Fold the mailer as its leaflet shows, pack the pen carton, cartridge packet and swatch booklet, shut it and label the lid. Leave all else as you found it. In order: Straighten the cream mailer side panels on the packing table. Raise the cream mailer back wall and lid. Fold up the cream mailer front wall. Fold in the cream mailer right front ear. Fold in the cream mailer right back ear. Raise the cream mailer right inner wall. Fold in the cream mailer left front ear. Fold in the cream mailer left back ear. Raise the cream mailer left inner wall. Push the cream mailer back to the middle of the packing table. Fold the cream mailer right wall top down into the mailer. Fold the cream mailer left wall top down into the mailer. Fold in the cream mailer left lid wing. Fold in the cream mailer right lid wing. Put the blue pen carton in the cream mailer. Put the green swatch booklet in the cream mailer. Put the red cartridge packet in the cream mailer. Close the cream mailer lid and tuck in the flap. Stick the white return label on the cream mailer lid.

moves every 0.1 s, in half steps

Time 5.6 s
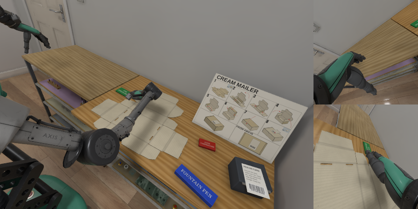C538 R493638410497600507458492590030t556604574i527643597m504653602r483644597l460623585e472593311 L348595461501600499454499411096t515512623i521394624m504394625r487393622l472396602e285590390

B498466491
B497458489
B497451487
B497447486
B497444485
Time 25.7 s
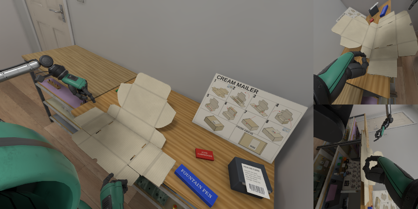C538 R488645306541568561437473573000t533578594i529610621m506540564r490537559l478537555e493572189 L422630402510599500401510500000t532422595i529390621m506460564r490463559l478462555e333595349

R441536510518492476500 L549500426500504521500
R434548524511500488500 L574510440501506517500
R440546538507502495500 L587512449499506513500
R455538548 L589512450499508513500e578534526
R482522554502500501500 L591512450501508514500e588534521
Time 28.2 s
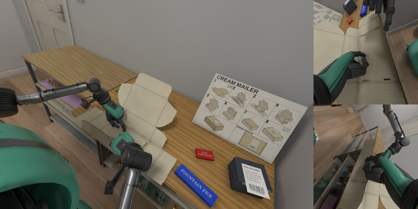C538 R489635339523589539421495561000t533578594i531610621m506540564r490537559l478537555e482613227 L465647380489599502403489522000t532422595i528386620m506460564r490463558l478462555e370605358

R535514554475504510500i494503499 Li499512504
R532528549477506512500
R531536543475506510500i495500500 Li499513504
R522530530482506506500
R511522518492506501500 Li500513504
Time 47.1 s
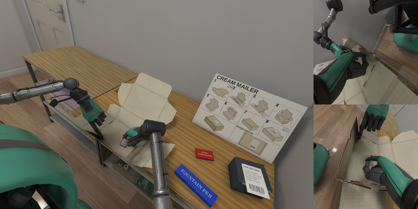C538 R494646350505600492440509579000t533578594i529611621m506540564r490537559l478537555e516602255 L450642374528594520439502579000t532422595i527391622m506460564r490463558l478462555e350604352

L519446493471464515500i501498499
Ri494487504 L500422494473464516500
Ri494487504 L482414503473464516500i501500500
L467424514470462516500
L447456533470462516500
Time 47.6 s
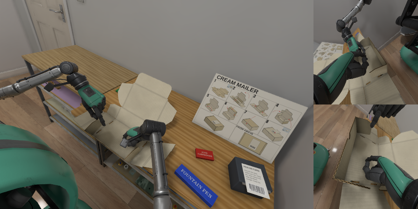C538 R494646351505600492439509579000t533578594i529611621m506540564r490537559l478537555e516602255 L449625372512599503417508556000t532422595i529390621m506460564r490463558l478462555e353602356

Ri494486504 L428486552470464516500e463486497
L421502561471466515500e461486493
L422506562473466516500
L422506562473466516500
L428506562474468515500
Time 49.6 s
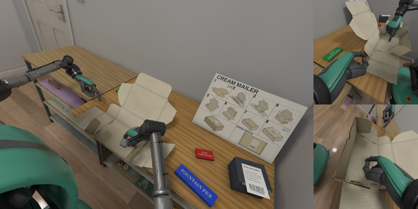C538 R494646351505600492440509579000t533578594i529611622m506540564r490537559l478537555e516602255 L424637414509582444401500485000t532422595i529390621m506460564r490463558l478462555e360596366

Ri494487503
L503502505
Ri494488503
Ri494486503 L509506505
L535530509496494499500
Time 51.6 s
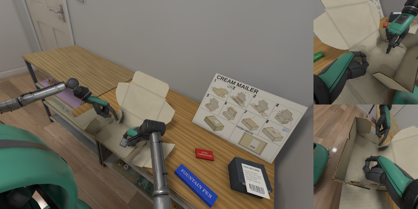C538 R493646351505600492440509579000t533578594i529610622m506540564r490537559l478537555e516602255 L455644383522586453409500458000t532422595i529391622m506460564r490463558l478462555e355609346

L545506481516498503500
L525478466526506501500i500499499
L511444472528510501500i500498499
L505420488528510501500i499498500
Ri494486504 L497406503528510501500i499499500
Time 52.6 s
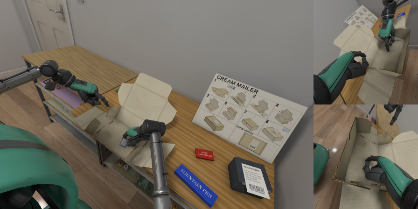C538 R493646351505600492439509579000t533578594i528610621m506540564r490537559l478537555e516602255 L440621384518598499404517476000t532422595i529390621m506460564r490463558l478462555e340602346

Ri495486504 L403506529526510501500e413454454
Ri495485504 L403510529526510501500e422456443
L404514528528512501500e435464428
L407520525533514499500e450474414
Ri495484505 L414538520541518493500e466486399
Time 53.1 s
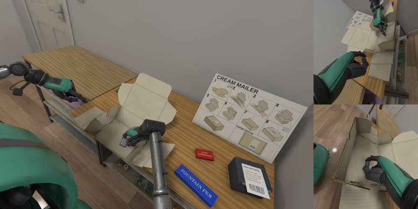C538 R493646351505600492439509579000t533578594i529610621m506540564r490537559l478537555e516602255 L414623391522594525403524494000t532422595i529390621m506460564r490463558l478462555e320591328

L420554515547524488500e483496392
L427560514550524488500
Ri495485505 L431558512550522488500
L431560512552524486500
L434556512550524488500
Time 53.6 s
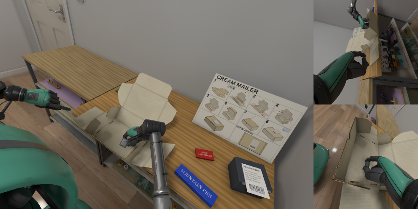C538 R493646351505600492440509579000t533578594i529610622m506540564r490537559l478537555e516602255 L394638394542570558409531528000t532422595i529390621m506460564r490463558l478462555e322595302

L461534508533516492500
Ri495486504 L489512506514508499500
hold
L505502504
Ri495487503
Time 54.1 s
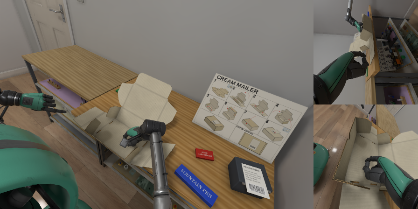C538 R493646351505600492440509579000t533578594i529610622m506540564r490537559l478537555e516602255 L391640395546563563411529536000t532422595i529390621m506460564r490463558l478462555e327598299

hold
Ri495486503 L506518502503500500500
Ri495485504 L509548502508500499500
Ri495485504 L514568502508502499500
L523568504500504500500
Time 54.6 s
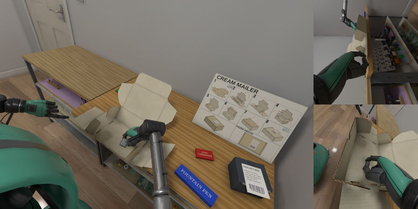C538 R493646351505600492440509579000t533578594i529610621m506540564r490537559l478537555e516602255 L393650395547560565412528538000t532422595i529390621m506460564r490463558l478462555e331602299

L533552508493504502500
L543530508490506502500
L544502507490506502500
Ri495485504 L537476506490506502500e484492528
L527456505490506502500
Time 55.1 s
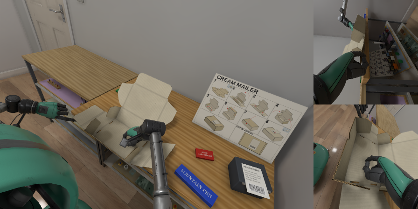C538 R493646351505600492440509579000t533578594i529610621m506540564r490537559l478537555e516602255 L403652396550565557414530541000t532422595i529390621m506460564r490463558l478462555e332604306

L520442504490506502500
L518436500490506502500i499500500
L524434494490506502500
Ri495484505 L530438489489506501500i499500500
L537444485487506502500
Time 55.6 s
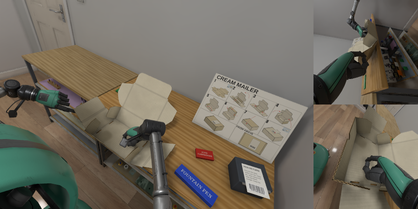C538 R493646351505600492440509579000t533578594i529610621m506540564r490537559l478537555e516602255 L408637394552570549415532543000t532422595i529391621m506460564r490463558l478462555e326599312

Ri495485505 L544450483482508506500i499500500
L551456481474512512500
L555462479468514515500e483470586
L558470476466514515500i500499500
Ri495485504 L561476476464514517500i500498500
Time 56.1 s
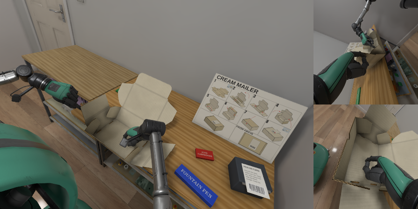C538 R493646351505600492440509579000t533578594i529610622m506540564r490537559l478537555e516602255 L422625387547584525417534544000t532422595i528392622m506460564r490463558l478462555e322593330

L562484474464514519500
Ri495486504 L536496492473512513500
L481512528489510501500i501497499
L443528554498508493500
L432546560500508494500i501497499
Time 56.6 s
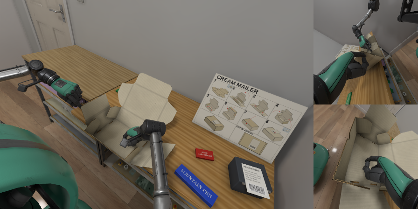C538 R493646351505600493440509579000t533578594i529610622m506540564r490537559l478537555e516602255 L421627389543590504420536547000t532422595i529389622m506460564r490463558l478462555e325591343

L436556561498506499500i501497498
Ri495486503 L440562559495506503500i500499499
L449536556490504505500i500501500
L463478552489500506500i499503501
L482436545487492512500
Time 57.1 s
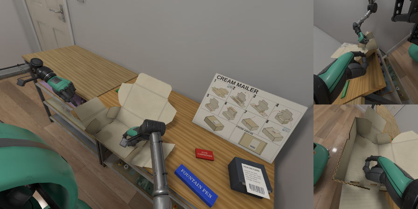C538 R493646351505600492440509579000t533578594i529610621m506540564r490537559l478537555e516602255 L407631403541591497420537547000t532422595i529389621m506460564r490463558l478462555e329591348

Ri495485504 L506428532480478520500e490458536
L527438524473468525500
Ri495484504 L540452521472464526500
L550468525473462525500
L561482527473462525500
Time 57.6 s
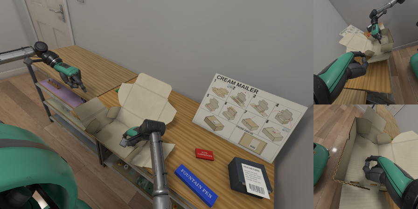C538 R493646351505600492440509579000t533578594i529610621m506540564r490537559l478537555e516602255 L415618409522596483404524512000t532422595i528390621m506460564r490463558l478462555e329582358

Ri495484505 L567492527473462525500
Ri495484505 L571494528473462525500
L570494511476462524500
Ri495485504 L561494476482460524500
L555494449489460525500
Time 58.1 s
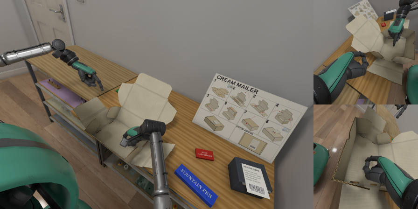C538 R493646351505600492440509579000t533578594i529610621m506540564r490537559l478537555e516602255 L431616407508595469403500474000t532422595i528390621m506460564r490463558l478462555e339582367

L553494442490460526500
L556494445489458525500
L560496446488458526500
L562496450488458526500
L563496454489458525500
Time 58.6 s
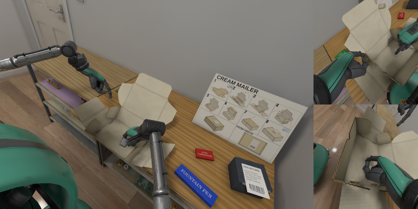C538 R493646351505600492440509579000t533578594i529610621m506540564r490537559l478537555e516602255 L446613392499592461423474442000t532422595i528390621m506460564r490463558l478462555e348583371

L565496456489458525500
L568496458489458528500
L556498469492466522500
L532500485495484512500
Ri495485505
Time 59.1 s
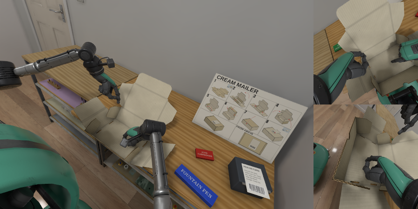C538 R493646351505600492440509579000t533578594i529610621m506540564r490537559l478537555e516602255 L458612382494589454447458426000t532422595i528390621m506460564r490463558l478462555e368587375

hold
hold
Ri495486504 Lt500501502i500499500m500500501
Lt501516516i499494497m500499511r500500504
Ri495487504 Lt497554532i496487492m499483538r499496528l501503511
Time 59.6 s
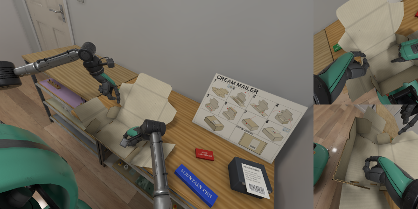C538 R494646351505600492440509579000t533578594i529610622m506540564r490537559l478537555e516602255 L458612382494589454447458426000t533425599i528388621m506460567r490463559l478462555e368587375

Lt489592521i494485489m499445550r497464554l498487541
Lt483595496i494489491m498417532r496422546l494445548
Ri495487503 Lt486561484i496492492m499427506r497416520l489413517
Lt494531483r500445495l493426489
Lm500486494r501480492l498466482
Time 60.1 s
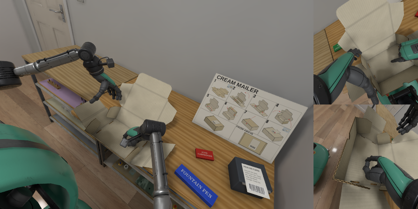C538 R494646351505600492440509579000t533578594i529610621m506540564r490537559l478537555e516602255 L458612383494588454447458427096t517534609i521371607m504372609r487377610l469381590e368587375

Ri495485504 Lt500505496r501489493l501491491
Li500499500l500496495
Lt500500498r500495497
L505524504t498500499
L506558502
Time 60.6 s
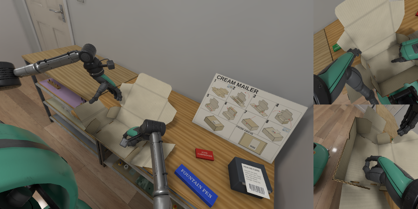C538 R493646351505600492440509579000t533578594i529610621m506540564r490537559l478537555e516602255 L458614383494589454447458426096t516536607i521370607m504370608r487369605l469375583e368587375

L504566498
L498548493t500500499
L494532489
L492528488
Ri494485504 L492522485
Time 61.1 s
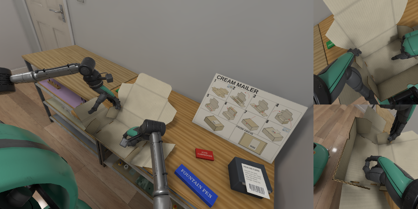C538 R493646351505600492440509579000t533578594i529610621m506540564r490537559l478537555e516602255 L457626379494588454447458427096t515537606i521370607m504370608r487369604l469375583e364591372

L493514481500498500500
L494508479500496500500
L494510476502496501500
L494518473507496498500
L492526472515496492500r502501501
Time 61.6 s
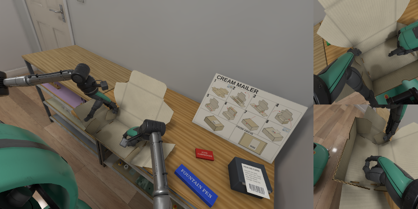C538 R493646351505600492440509579000t533578594i529610621m506540564r490537559l478537555e516602255 L455629372498591459448463423096t515537606i521370607m505369608r486368604l469375583e360593369

Ri495485505 L491532474522498487500r502502501
L491536474524498484500m498500500
L494534479526498483500
L498532487526498483500r502502501
Ri495486504 L501524496519498487500m497500500
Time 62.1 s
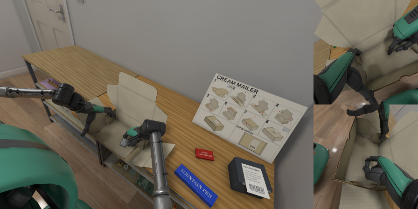C538 R493646351505600492440509579000t533578594i529610622m506540564r490537559l478537555e516602255 L453637367513598482446491416096t515537606i521370607m505369608r487369604l469375583e349595362

L503510500508500494500r503502501
L503504503501500498500
hold
hold
Ri495487503 L503502505t500495506i500505505m499505505r502505505l502504505
L505502507t500489509i500511509m499511509r501511509l503508509
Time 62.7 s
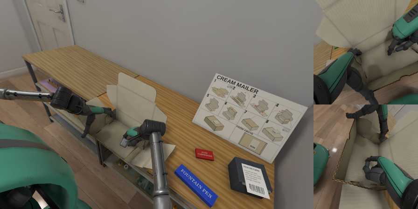C538 R493646351505600492440509579000t533578594i529610621m506540564r490537559l478537555e516602255 L453638367515598484446494416096t515534609i521372609m505371610r487371606l470377586e347595361

Ri495486503 L505502507t500489509i500513510m499513510r501512510l502509510
L505504507t500490506i500513509m499513509r501513509l501510509
L505504510t500501500i500512508m499513508r502513508l500511509
Ri495485504 L505506510t500502497i500499499m499500499r502506504l500503503
Ri495484505 L506508508t499500499i500498497m499497497
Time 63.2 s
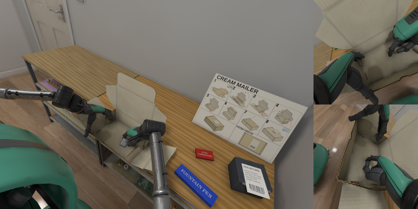C538 R493646351505600492440509579000t533578594i529610621m506540564r490537559l478537555e516602255 L454638368514598484446494416096t516531611i521386620m506385620r486385617l471389598e348595361

L505506507
L505506510497502500500t500492505i500503501m498502501r502505503l501503502
L506506511i500503503
L506508511
L505508510t499496501i500502501m498501501l500502501
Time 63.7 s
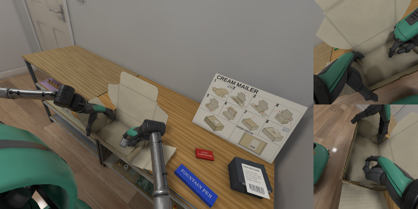C538 R493646351505600492440509579000t533578594i529610621m506540564r490537559l478537555e516602255 L455637369514598484445494416096t516525615i521387620m506386620r486388619l472391599e349595362

L505506510t499495503i500504502m498502502r502504502l500503502
L505506510t499495503i500504502m498503502
L505508510t499494503i500504502r502503501
L505508510t500493503i500505502m498504502r502504501l500502502
Lt500492503i500505502m498504502
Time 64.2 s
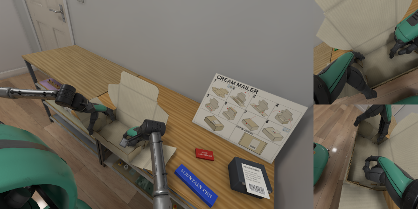C538 R493646351505600492440509579000t533578594i529610621m506540564r490537559l478537555e516602255 L456637370515598484445495416096t515516620i521394623m506390622r486392621l472395602e349595362

Lt500492503i500505502m498504502r502504501l500503502
L503508505t500497501i500502502r502504501
Lt500496501i500504502m498506502r502508500l500504502
Ri495484505 Lt500498501
Lt500499501e501510490
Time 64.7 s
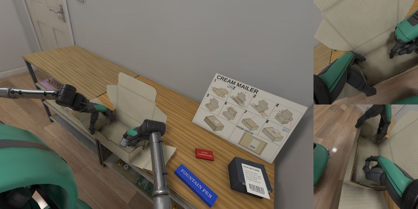C538 R493646351505600492440509579000t533578594i529610621m506540564r490537559l478537555e516602255 L456638371514598484445494416096t515511622i521399626m506396625r486398621l472400605e350595362

Lt500501500i501500500r502504500l500501501e503532466
Lt500501500i500499500m498500500e508550446
Lt500501500i500498500e512554434
Ri496485504 L502506504499500502500t500501500e518552428
Lt500501500i500499500e523548425
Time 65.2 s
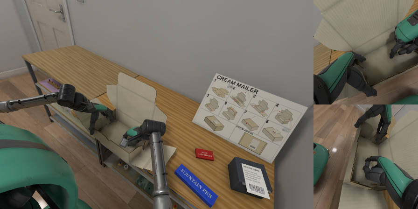C538 R493646351505600492440509579000t533578594i529610622m506540564r490537559l478537555e516602255 L456637371514598484445494417096t515514621i521398626m506397625r486400621l472403606e352607348

Lt500501500e529544421
Lm498499500e534542418
Le532532427
L500508503
Ri495485503
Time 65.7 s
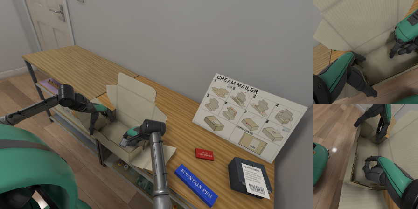C538 R494646351505600492440509579000t533578594i529610622m506540564r490537559l478537555e516602255 L456637370514598484445494417096t515516621i521398625m506397625r486400621l472403606e359615331

L500506506r502502501
hold
Ri495484504 Lt499500500
R507524495 L502506504
R500504500
R498478506
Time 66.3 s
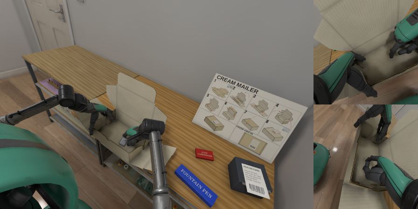C538 R493646351506599491440511579000t533578594i528610621m506540564r490537559l478537555e516602256 L456638371514598484445494417096t516517621i521398625m506397625r486400621l472403606e359616331

R499444504i497486504
R499416502i501502500
R503410497i504510498
R508414494i504511497
R520416489i503510497
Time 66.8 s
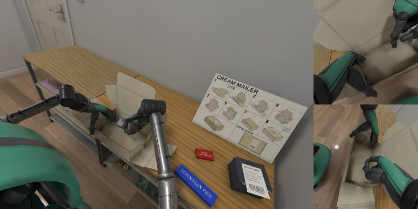C538 R494625351510599487441517579000t533578594i527604623m506540564r490537559l478537555e520597261 L456638371514598484445494417096t515517621i521398625m506396625r486400622l472403606e359616331

R538434475502500501500
R562470453509500508500
R579500434514498512500e514486396
R587510427517498514500e505482388
R587512427517498514500e500476394
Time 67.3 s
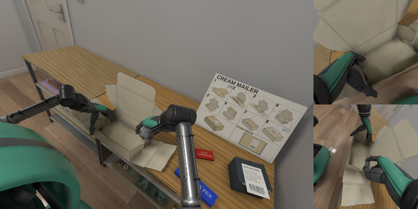C538 R511618337503600497440505580000t533578594i529610621m506540564r490537559l478537555e524592242 L456638371514598484445494417096t516517621i521398625m506396625r486400622l472403606e359616331

R586512429515498513500e492474406
R583512432515498513500
R585512433517498514500
R586512432517498514500
R586512432516498512500
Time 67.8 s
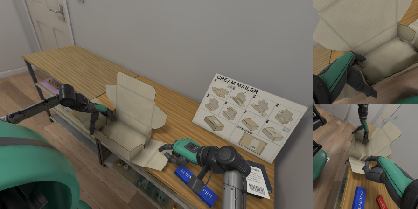C538 R533620319490599513439483577000t533578594i529610621m506540564r490537559l478537555e520587222 L456638371514598484445494417096t516517621i521398625m506396625r486400622l472403606e359616331

R571510443513498509500
R536506471506498505500
hold
R500502503
hold
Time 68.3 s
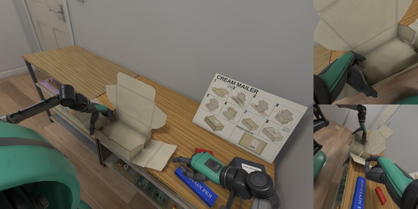C538 R543622311485597519439476575000t533578594i529610621m506540564r490537559l478537555e519588220 L456638371514598484445494417096t516517621i521398625m506396625r486400622l472403606e359616331

hold
Rt500499501
Rt499488513i499500501m500498509
Rt495464528i497498502m499504533r500500501
Rt490438531i496496503m500531555r500502505l501501501
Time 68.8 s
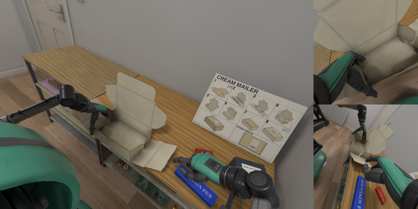C538 R543622311485597519439476576000t533572602i528610622m506539569r490537559l478537555e519587220 L456638371514598484445494417096t516517621i521398625m506396625r486400622l472403606e359616331

Rt487431518i496496502m501565550r500501505l501501503
Rt487447503m501561527
Rt491466495r500500502
Rm500513499r500501501l501500501
Rr500501501l501501501
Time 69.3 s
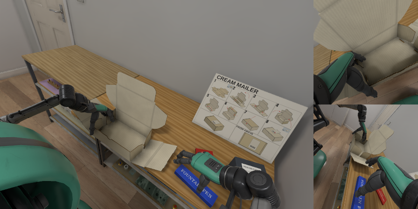C538 R543622311485597519439476576096t516492625i524606624m506604625r490539564l479538558e519587220 L456638371514598484445494417096t516517621i521398625m506396625r486400622l472403606e359616331

Rr500501501
R503512503500498500500t499506501i500491501m500494500r500501502l500501501
R513540506502492501500t499511501i500486501m500488500
R514558515502488501500t500512501i500486501m500488500l500500501
R506560529502488501500t500512500i500488500m500488500
